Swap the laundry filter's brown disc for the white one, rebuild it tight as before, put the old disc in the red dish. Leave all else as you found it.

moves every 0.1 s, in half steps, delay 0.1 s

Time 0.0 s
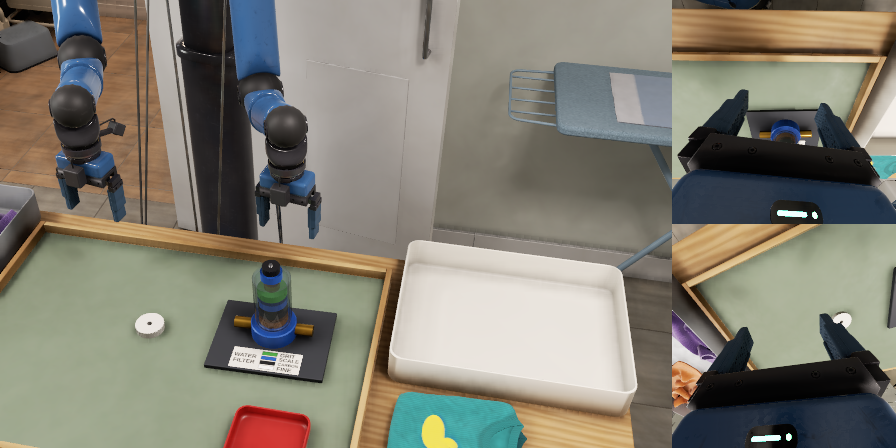C539 R389735549500600500594500466094e370694625 L482744550500600500594500466094e463711623

hold
R500492502
R500478502
R500464500496500500500
R500450500492500498500
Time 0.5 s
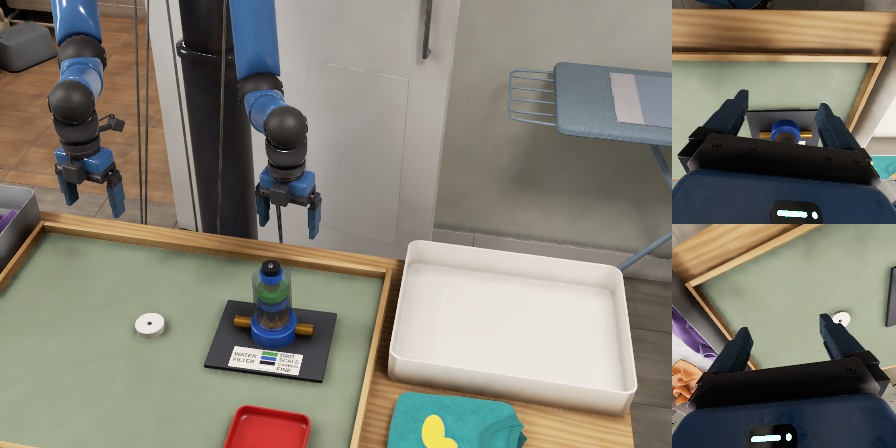C539 R389731549500600499594499466094e371694625 L482744550500600500594500466094e463711623

R500452500490500498500
R500466500488500498500
R500480502492500498500
hold
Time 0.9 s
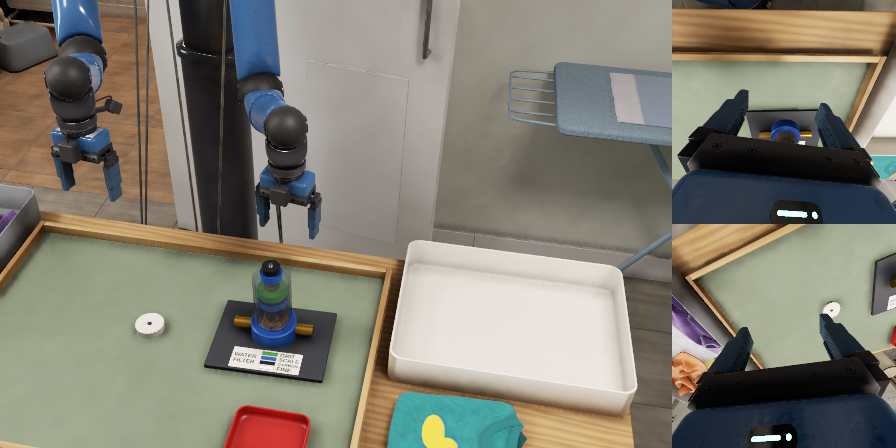C539 R389723549502600491594495466094e370695626 L482744550500600500594500466094e463711623

hold
hold
hold
B501501501
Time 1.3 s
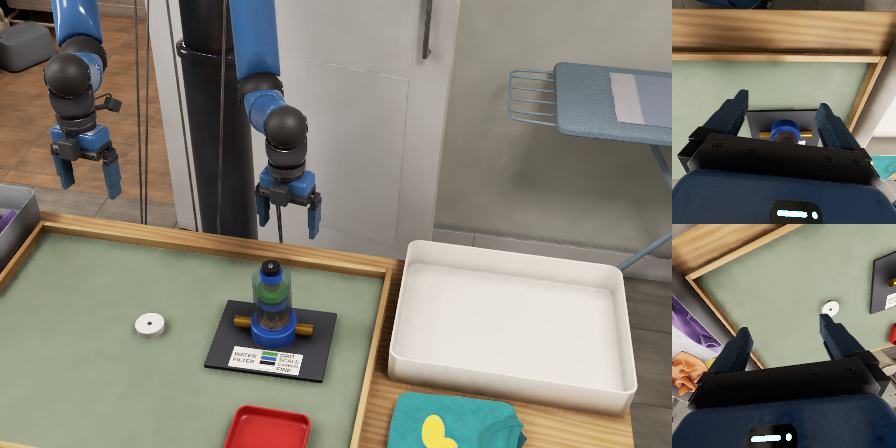C539 R389723549502600491594495466094e370695626 L482744549500600500594500466094e463711623

B503508510
B508519526
B513531543
B517541555
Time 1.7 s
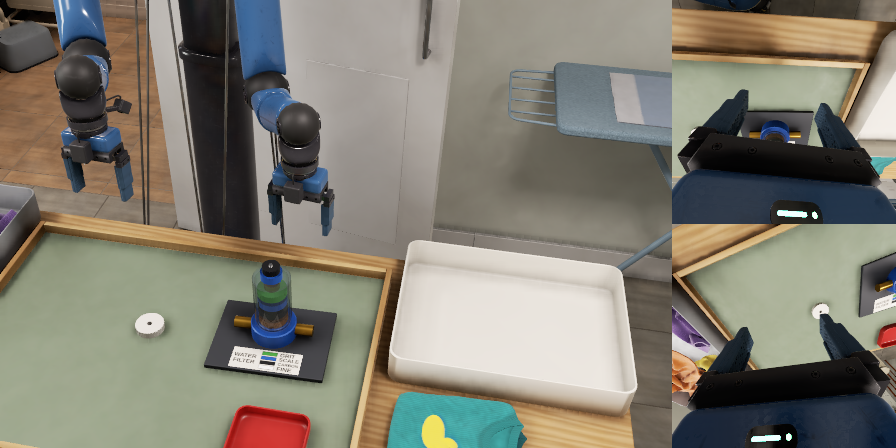C539 R403722543504600491596494473094e380695617 L495743551501600499596499473094e473711621

B519548563
B519549565
B517546562
B515540555
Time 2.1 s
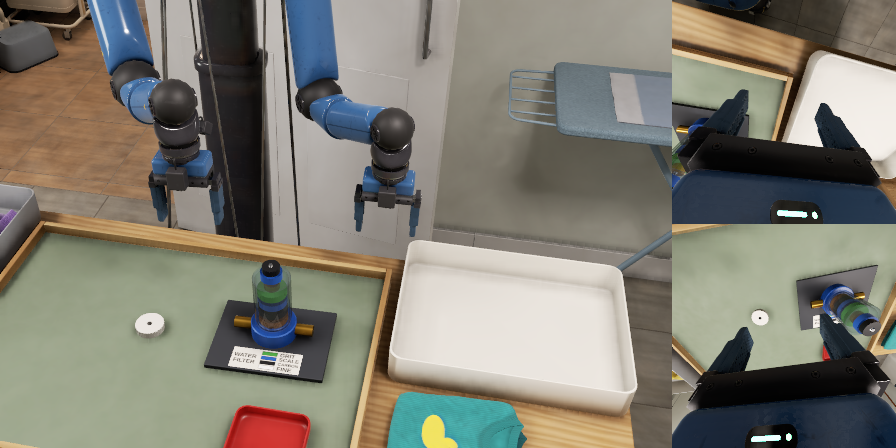C539 R451723527504600493600496493094e411695597 L540745552500600500600500492094e501711619

R490494512498500498500 B512531543
B508519528
B503507512
L490494500
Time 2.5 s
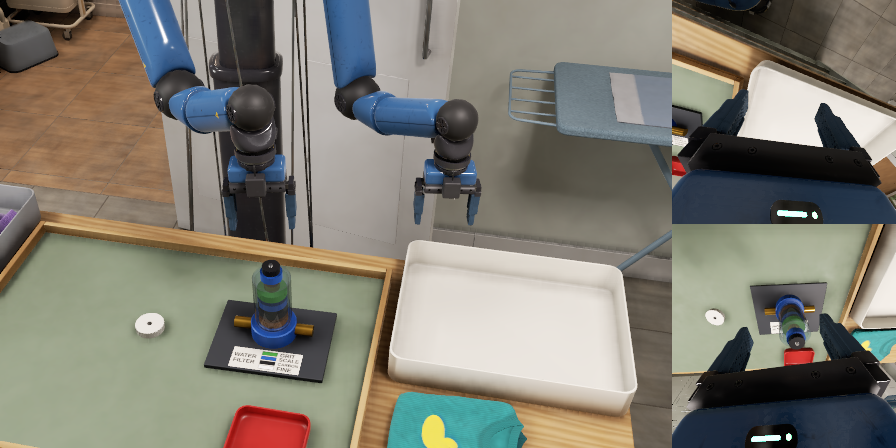C539 R473723526505600492600495502094e426695591 L559745559499600500600501501094e514711621

hold
hold
R502498500
hold
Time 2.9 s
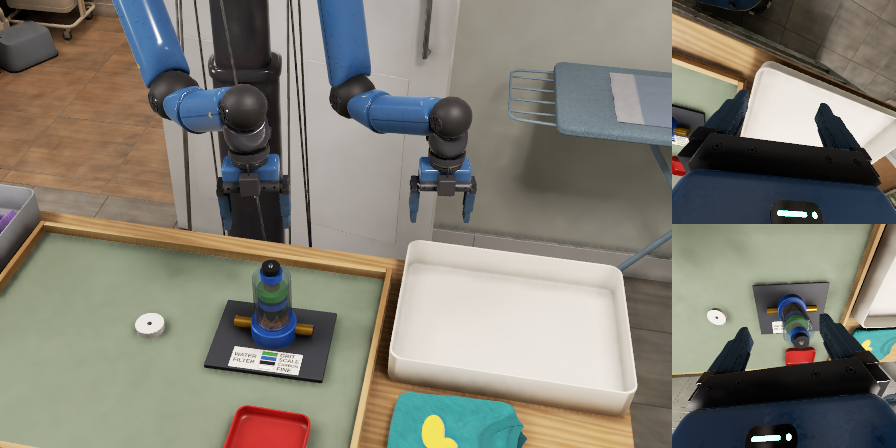C539 R470722526506600492600494502094e425695591 L556744559501600500600499501094e513711621

hold
hold
hold
hold
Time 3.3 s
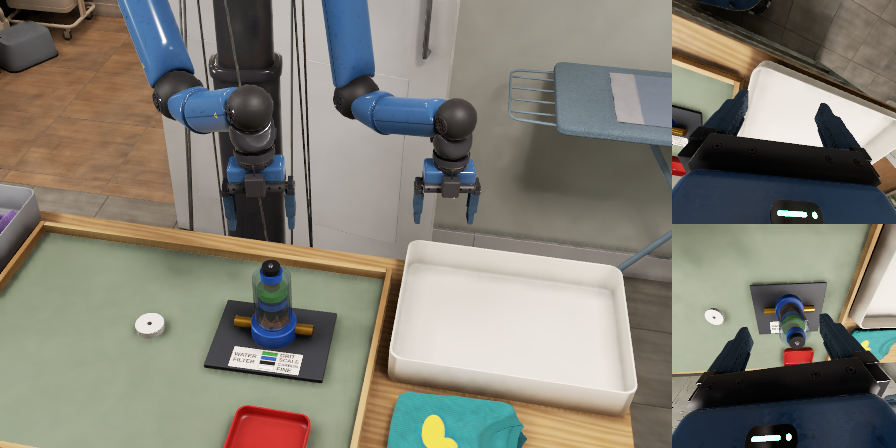C539 R472723525505600492600495502094e426695591 L558744559500600500600500501094e514711621

R496504494500528504460 L482496496494502500468
R502508486502560508460 L468498488486502500500
R506510480504582506460 L448498479476504500500
R508512478506596502462 L428496471468506500500
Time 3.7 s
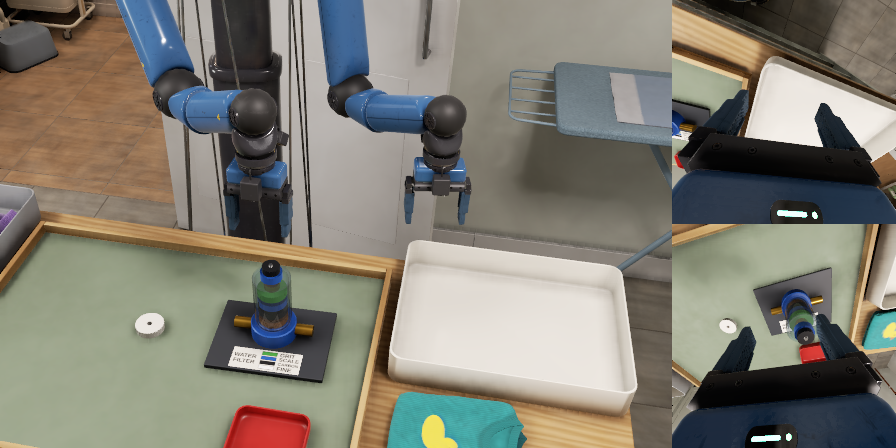C539 R472724523499600493593499463071e428692588 L550744556500599489600500499090e510712626

R508512476504602498500 L410494465462506502500
R506508474502604498500 L400492461458508501500
R506506474502606496500 L396490461456508501500
R508506474500604496500 L398488461456508503500
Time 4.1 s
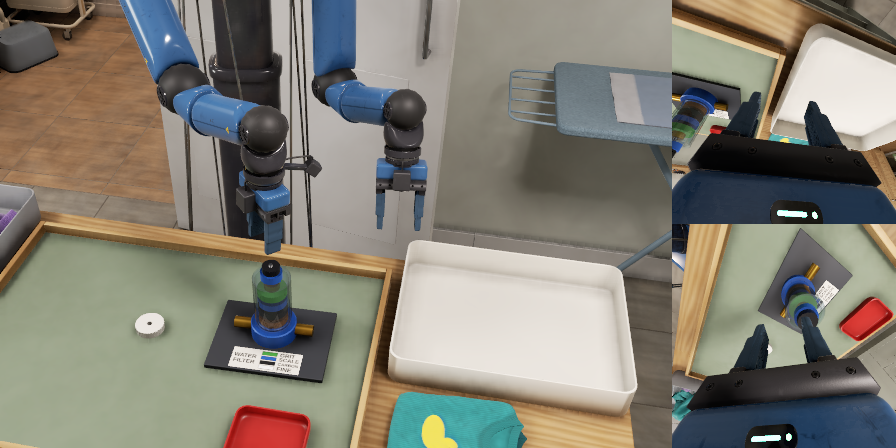C539 R473726517497600499539500408048e431686582 L529742548498592460600499494062e501713641

R510506472500604496500 L398488461456508505500
R512504472500602496500 L398488461456508505500
R510502476498588496500 L398488463456508505500
R506500480498568496500 L398488463456508505500
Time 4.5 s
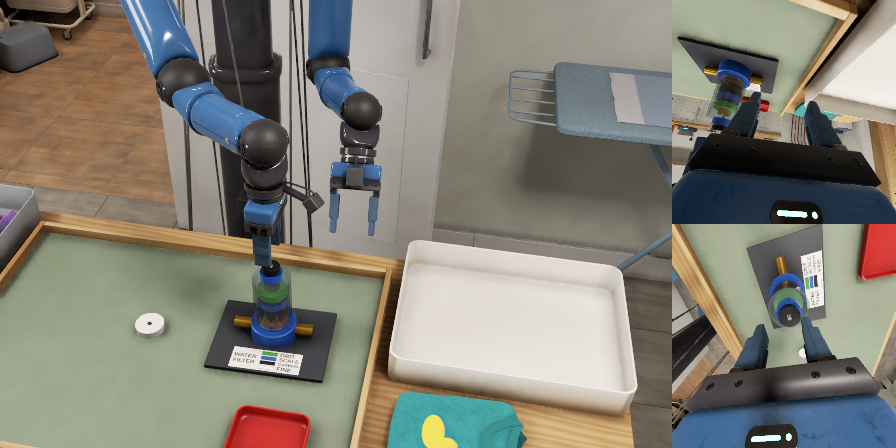C539 R476728511499600501466500406048e433680577 L507739540492574433599500489062e499711656

R504498490498540498500 L398488463456508505500
R502500496 L400486463456508505500
R500500500500502500500 L412486461460508508500
L430490459464508508500
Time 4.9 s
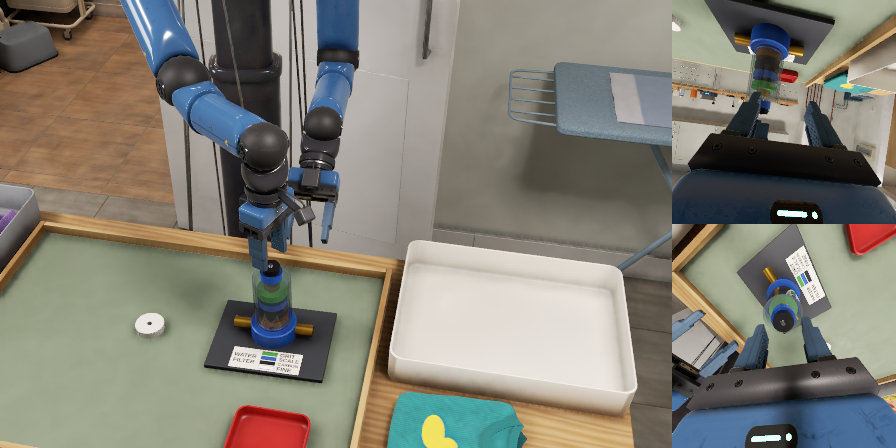C539 R476728510500600500449500414048e433679576 L486736531485549414599500483062e506710661

L456492459472506506500
L476494466482504504500
L490498480490502500500
L496500494496502500500
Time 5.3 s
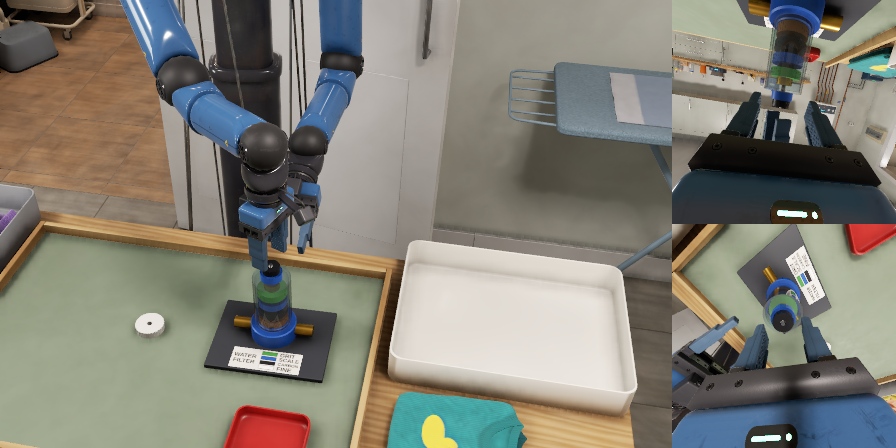C539 R476728509500600500449500414048e433679576 L479735524482535408598500480062e506711657

hold
hold
hold
hold
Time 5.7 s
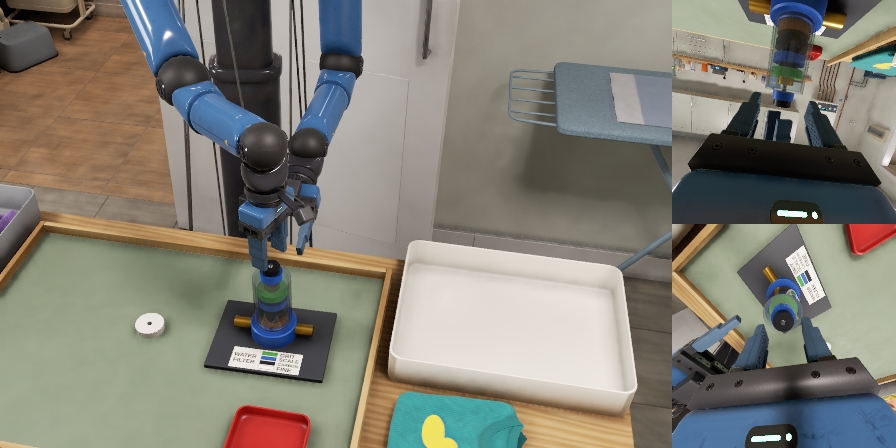C539 R476727510500600500449500414048e433679576 L479735524481534408598500480062e506711657

R502516500 L502500498
R502532502
R502534504 L502500500
R502528502
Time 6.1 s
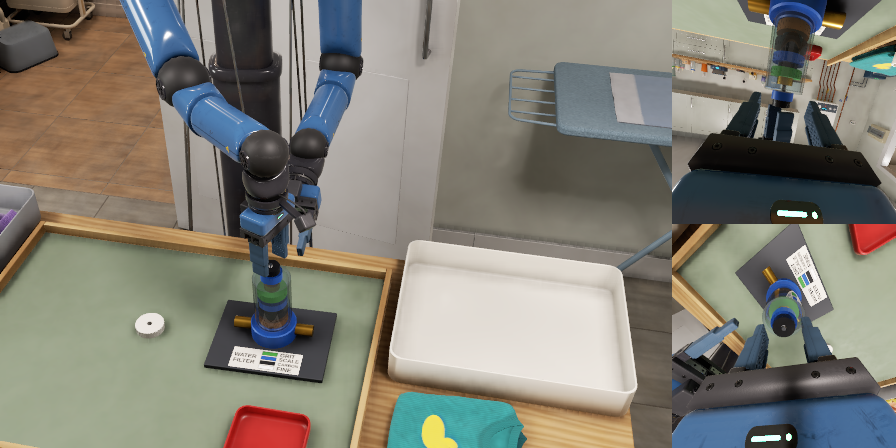C539 R476733510500600500449500414048e433680577 L480735524481534408598500480062e506711657

R500516500
hold
hold
hold
hold
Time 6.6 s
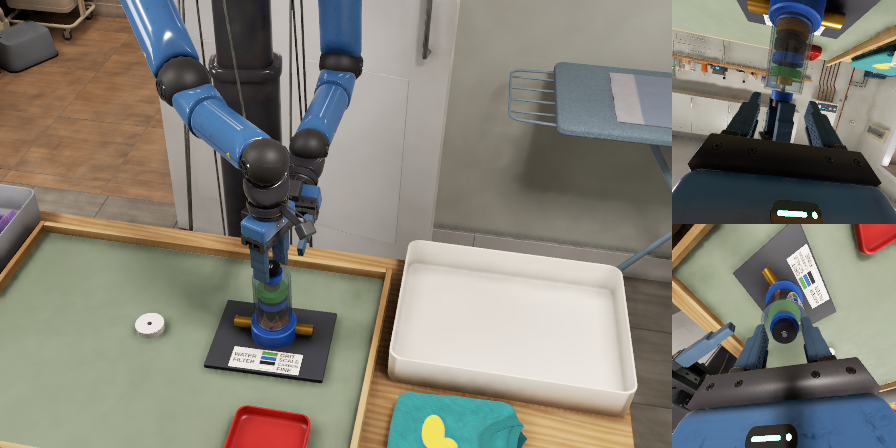C539 R476735510500600500449500414048e433680577 L480735524481534408598500480062e506711657

hold
hold
R502498502
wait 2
R500500500
hold
R500500500500500500460
R500500500500500500460
R500498500500500500460
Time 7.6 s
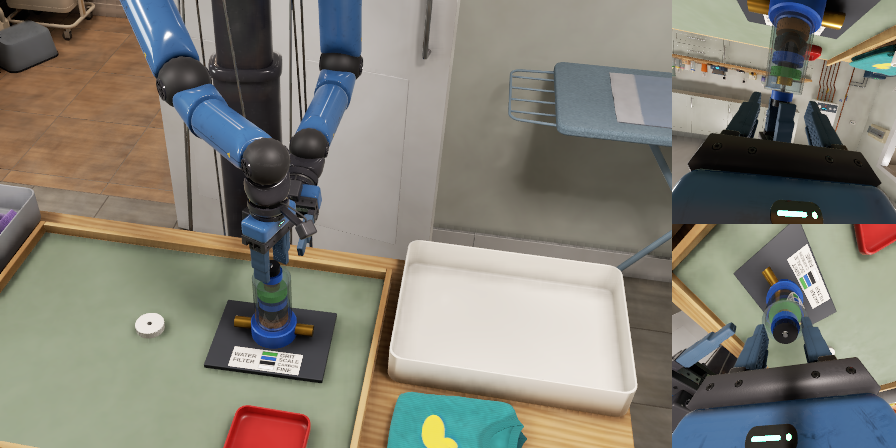C539 R477735510500600500449500414048e433680577 L480735524481534408598500480062e506711657

hold
R500500500500500500466
R502500504500500500500
R502500504500492500500
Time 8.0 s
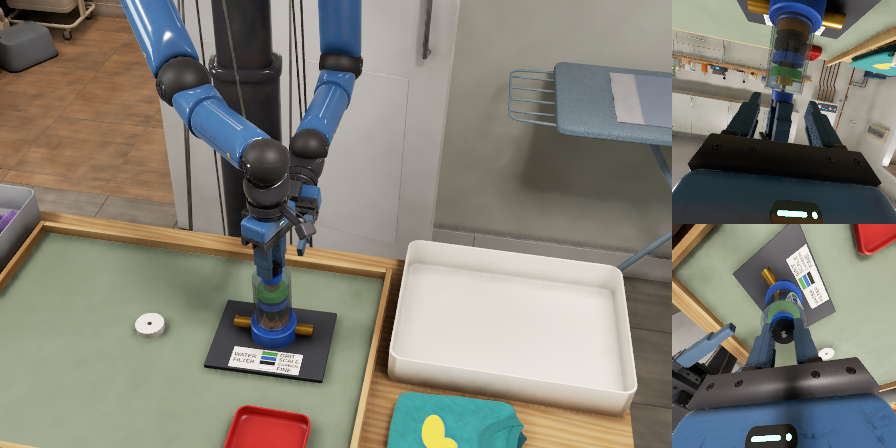C539 R477735510500600500449500414029e433680577 L479735524481535408598500480062e506711657

R500500504500454500500
R500500502500412500500
R500500502500392500500
R500498502500390500500
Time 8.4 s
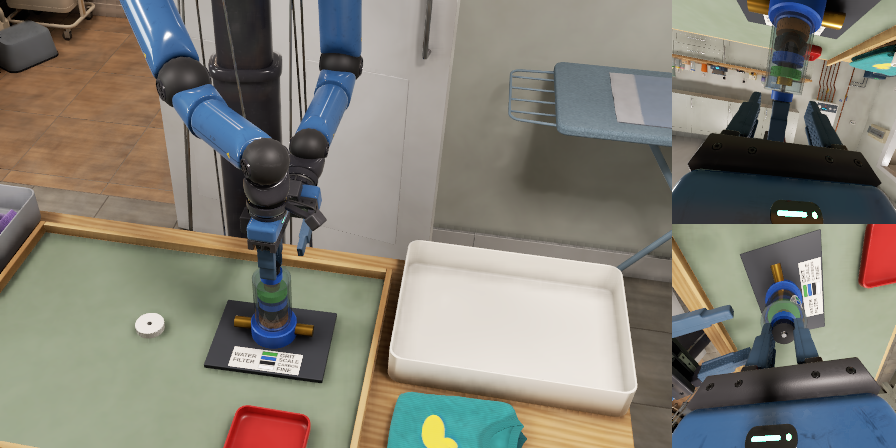C539 R477735510500600500502500400029e433680577 L480735524481534408598500480062e506711657

R500498502500390500500
R500498502500390500500
R500498502500390502500
R500498502500392502500
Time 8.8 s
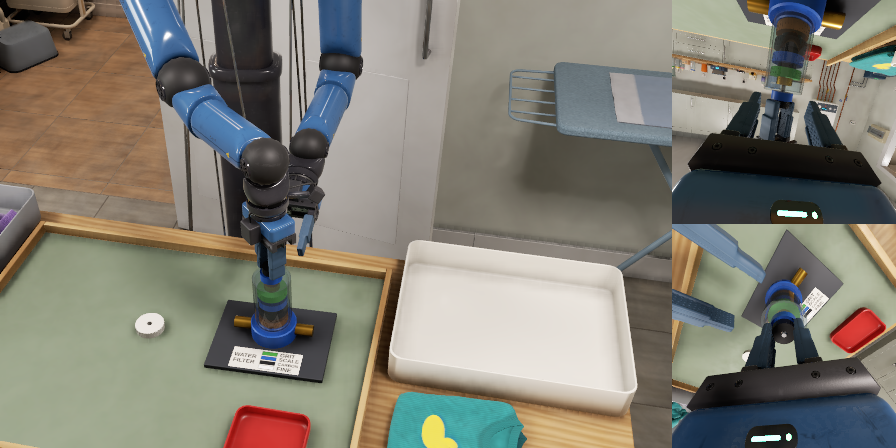C539 R477735510500600500576500435029e433680577 L480735524481535408598500480062e506711657

R500498502500392502500
R500498502500390502500
R500498502500390502500
R500500502500390502500
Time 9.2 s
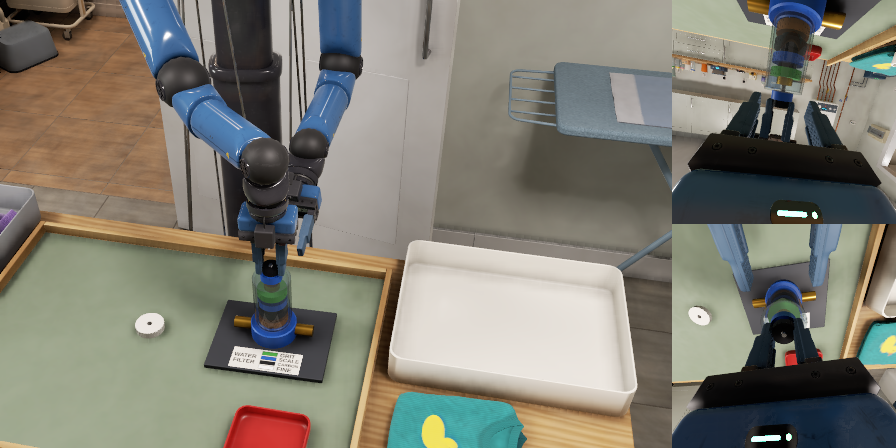C539 R476735510501600500599499513029e433680577 L480735524481535408598500480062e506711657

R502500502500392502500
R502498502500392502500
R502498502500390502500
R502498502500390502500
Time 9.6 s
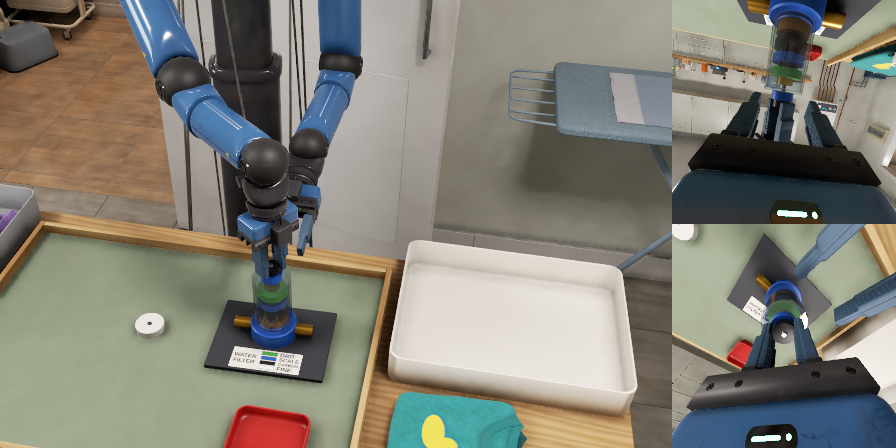C539 R476735510500600500557499582029e433680577 L479735524481535408598500480062e506711657

R502498502500390502500
R502498502500390500500
R502498502500390500500
R502498502500390500500
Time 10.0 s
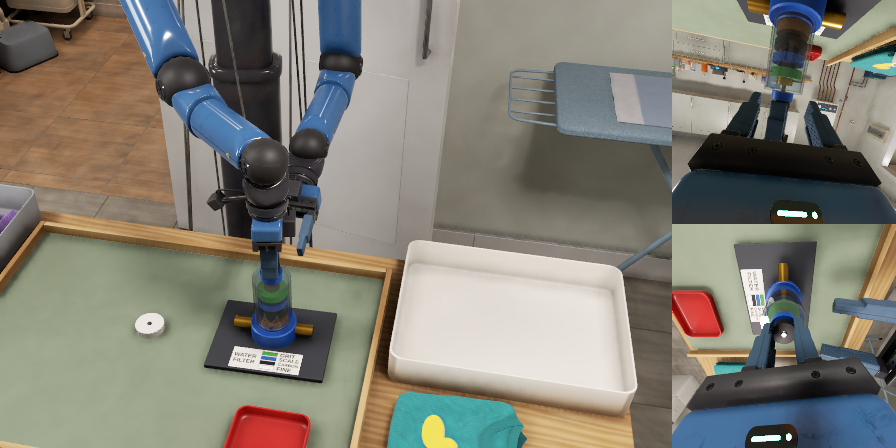C539 R476735510500600500477500597029e433680577 L480735524481535408598500480062e506711657

R502498502500392500500
R502498502500392500500
R502498502500390500500
R502498502500390500500
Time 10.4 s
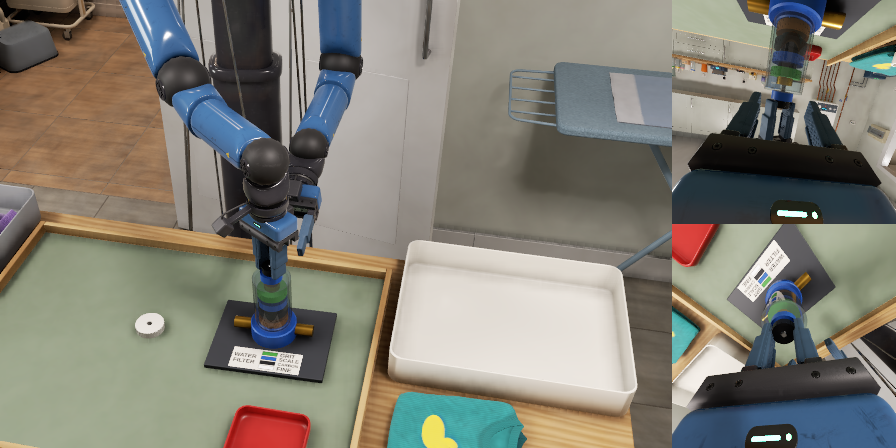C539 R476735510500600500413500549029e433680577 L480735524481535408598500480062e506711657

R502498502500390500500
R502498502500398500500
R502498502500436500500
hold
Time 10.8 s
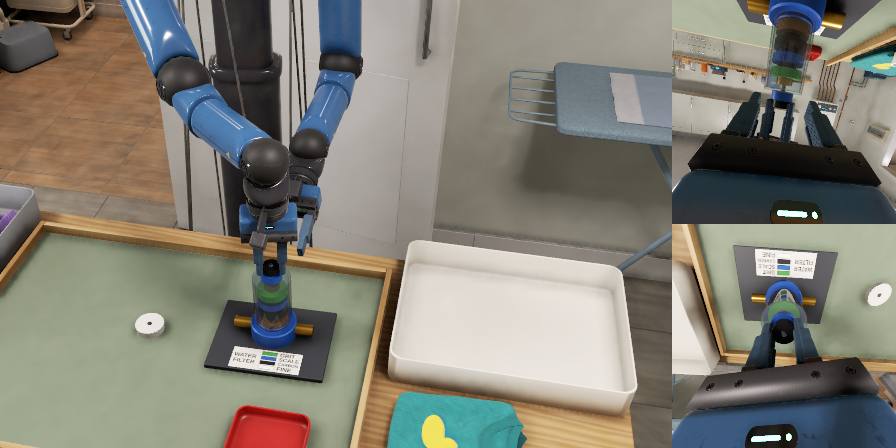C539 R477735510500600500402500482029e433680577 L480735524481535408598500480062e506711657

hold
hold
R500498502500500500512
hold
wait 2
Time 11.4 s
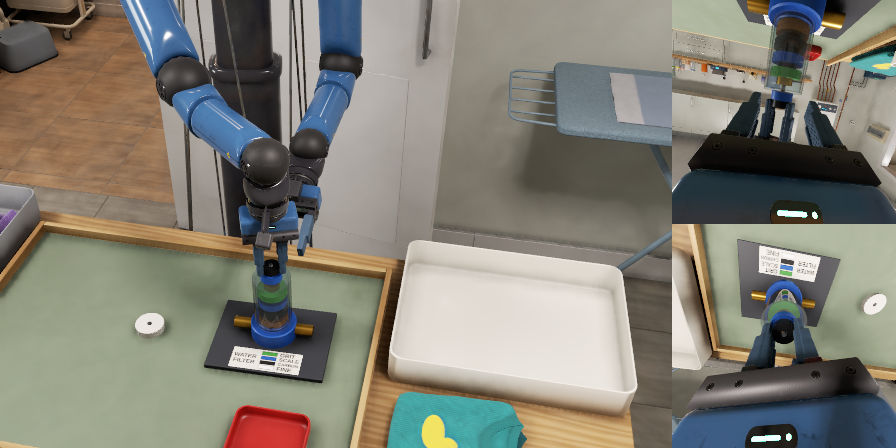C539 R477735510500600500402500480037e433680577 L480735524481535408598500480062e506711657

hold
R500500500
R500500500500526500500
R500500500500570500500
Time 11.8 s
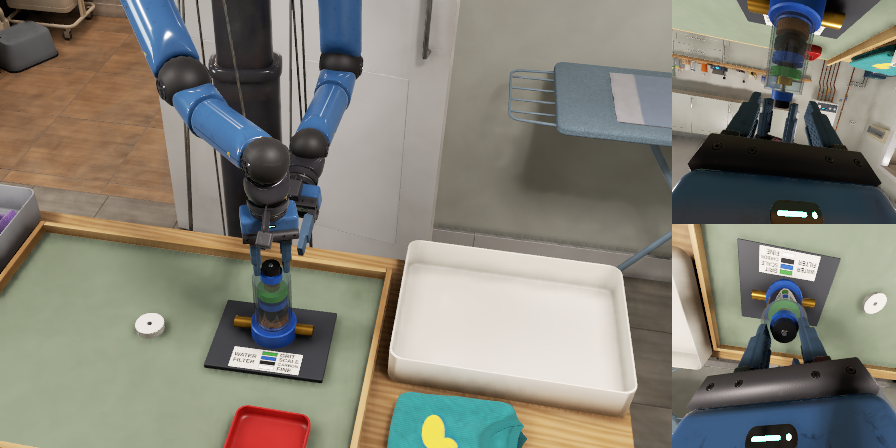C539 R477735510500600500401500488041e433680577 L480735524481534408598500480062e506711657

R500500500500598500500
R500500500500608500500
R500498500498610500500
R500498502498610500500
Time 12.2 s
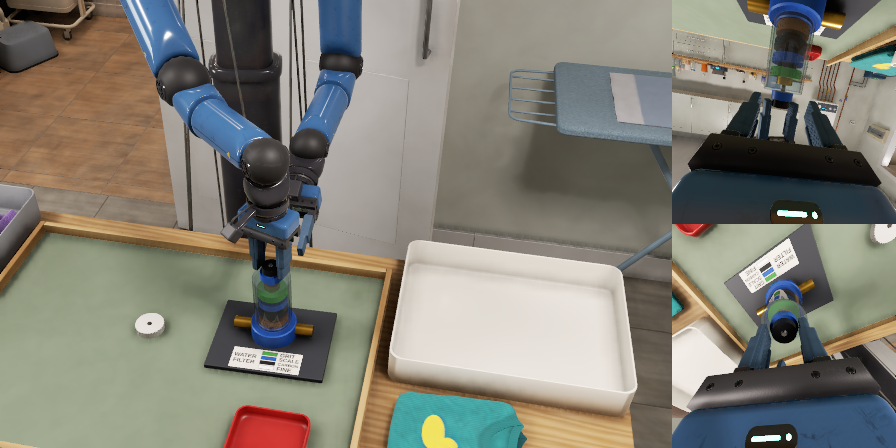C539 R477735510500600500422500563041e433680577 L480735524481534408598500480062e506711657

R500500502500608500500
R500500500500608500500
R500500500500610500500
R500500500500610500500
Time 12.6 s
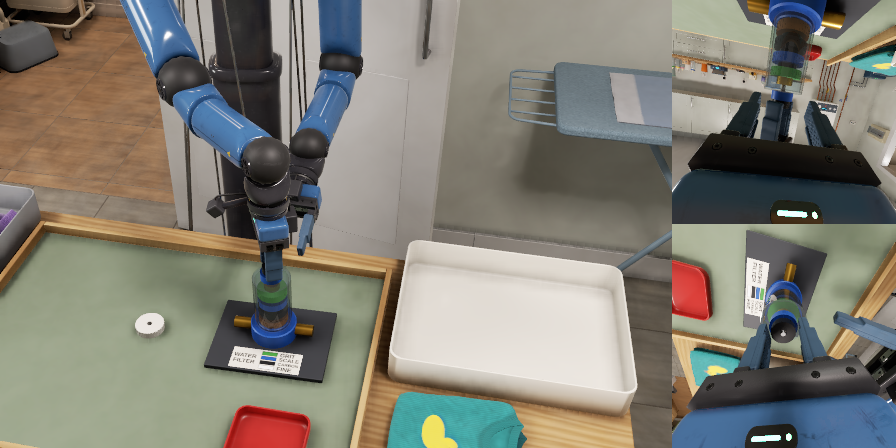C539 R477735510500600500494500600041e433680577 L480735524481534408598500480062e506711657

R500500500500610500500
R500498500500608500500
R500498500500608498500
R500500500500608498500
